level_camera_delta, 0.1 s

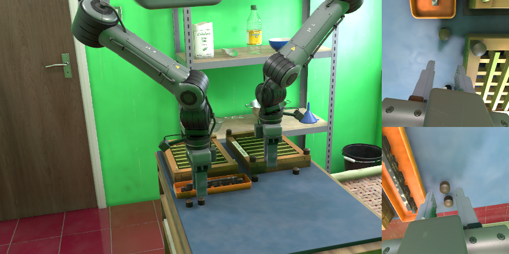R -4 533 1030, 0 100 0, 21 0 -98, 35. L 211 521 1168, 0 100 0, -2 0 100, 35. Base. Camera 594, -2 33 95, 100 5 0

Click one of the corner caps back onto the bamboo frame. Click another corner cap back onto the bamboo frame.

R500500500 L517496505500519500500 B500500500
